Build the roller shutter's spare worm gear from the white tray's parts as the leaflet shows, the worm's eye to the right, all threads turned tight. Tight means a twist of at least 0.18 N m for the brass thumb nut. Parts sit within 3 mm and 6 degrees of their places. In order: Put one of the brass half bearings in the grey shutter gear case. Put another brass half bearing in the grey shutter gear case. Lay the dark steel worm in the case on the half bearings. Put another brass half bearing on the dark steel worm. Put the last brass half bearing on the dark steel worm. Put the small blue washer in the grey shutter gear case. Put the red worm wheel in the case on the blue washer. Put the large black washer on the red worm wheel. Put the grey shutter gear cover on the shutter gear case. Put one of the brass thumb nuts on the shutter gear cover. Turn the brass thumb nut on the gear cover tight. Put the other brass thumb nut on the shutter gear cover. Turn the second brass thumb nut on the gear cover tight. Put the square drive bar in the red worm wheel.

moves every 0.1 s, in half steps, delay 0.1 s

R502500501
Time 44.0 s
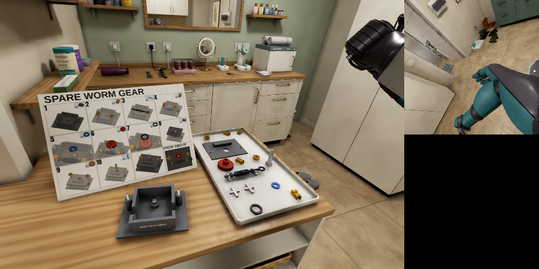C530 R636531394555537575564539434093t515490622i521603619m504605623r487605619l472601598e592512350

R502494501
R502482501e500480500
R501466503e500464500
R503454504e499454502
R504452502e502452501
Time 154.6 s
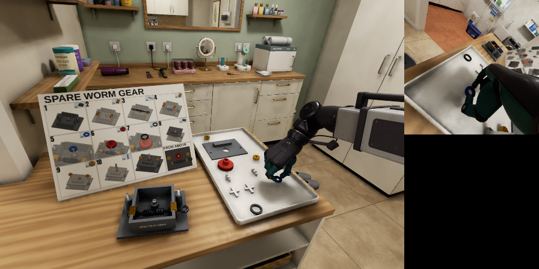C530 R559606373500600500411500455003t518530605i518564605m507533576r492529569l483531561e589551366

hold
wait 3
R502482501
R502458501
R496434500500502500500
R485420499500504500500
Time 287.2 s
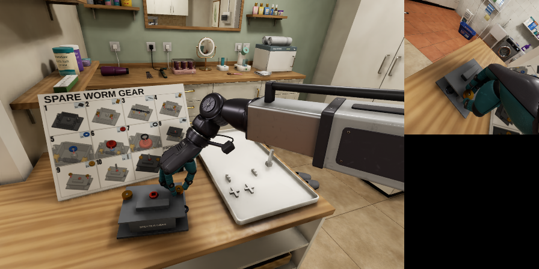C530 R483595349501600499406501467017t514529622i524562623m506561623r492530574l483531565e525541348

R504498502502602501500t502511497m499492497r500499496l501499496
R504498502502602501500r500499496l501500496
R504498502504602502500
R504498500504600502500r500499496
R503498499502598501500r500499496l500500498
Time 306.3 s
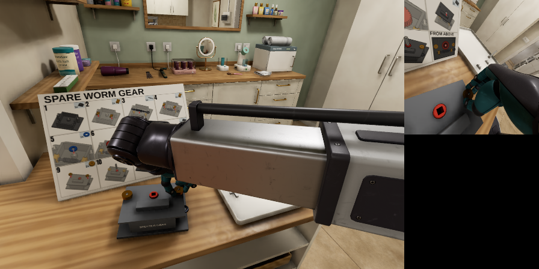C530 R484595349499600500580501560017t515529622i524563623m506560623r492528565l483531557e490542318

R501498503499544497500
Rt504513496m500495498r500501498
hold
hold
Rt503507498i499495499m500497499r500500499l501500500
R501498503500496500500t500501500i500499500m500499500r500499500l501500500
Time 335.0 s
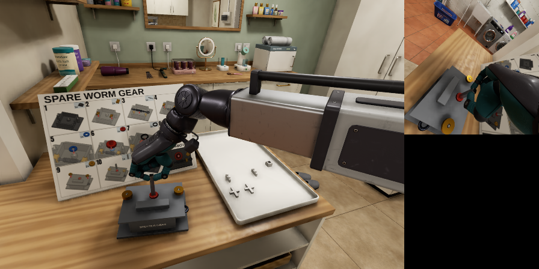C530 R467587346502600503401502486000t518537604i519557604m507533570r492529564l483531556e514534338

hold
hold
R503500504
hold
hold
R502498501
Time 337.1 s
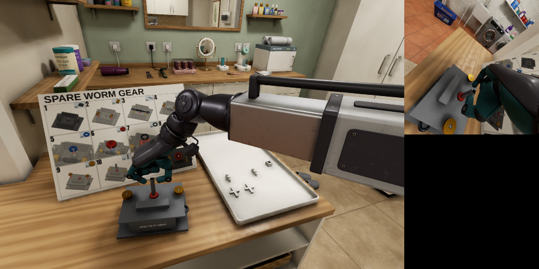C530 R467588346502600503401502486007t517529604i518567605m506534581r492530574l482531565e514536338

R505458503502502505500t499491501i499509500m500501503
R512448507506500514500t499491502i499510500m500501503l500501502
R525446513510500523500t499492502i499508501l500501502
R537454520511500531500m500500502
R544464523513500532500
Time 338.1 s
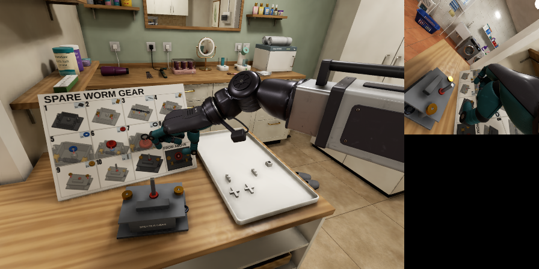C530 R479569354468593517406470484027t516516607i516580606m506536587r491531578l482532570e539529336

hold
hold
hold
hold
hold
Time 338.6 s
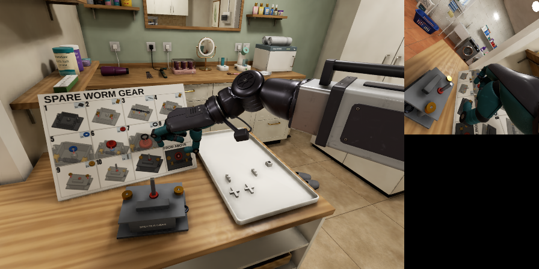C530 R480568354467593517406470484027t516516607i516580606m506536587r491531578l482532570e541529337

hold
hold
hold
hold
hold
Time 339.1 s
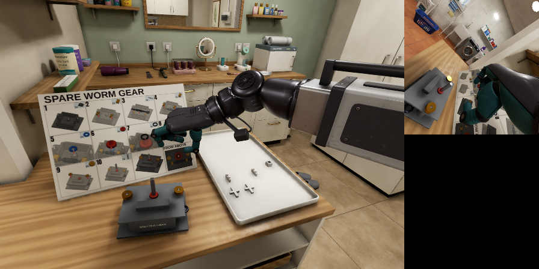C530 R480568354467593517406470484027t516516607i516580606m506536587r491531578l482532570e541529337

done
